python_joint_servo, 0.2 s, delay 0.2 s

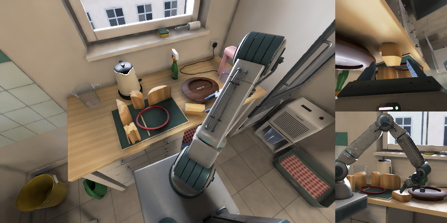R joints 56 39 -8 107 45 69 27, 374 -300 85, 36 60 -71, -87 50 -2, 88. Torso joints 572. Base. Head -22 53. Camera -8 121 696, 56 -22 -80, -37 -93 0
arm.servo_j([0.972, 0.681, -0.134, 1.876, 0.779, 1.213, 0.467])
arm.gripper.move(0.088)
torso.move(0.572)
base.move(0.000, 0.000, 0.000)
head.move(-0.384, 0.924)

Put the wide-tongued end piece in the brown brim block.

arm.servo_j([0.986, 0.708, -0.134, 1.875, 0.794, 1.215, 0.465])
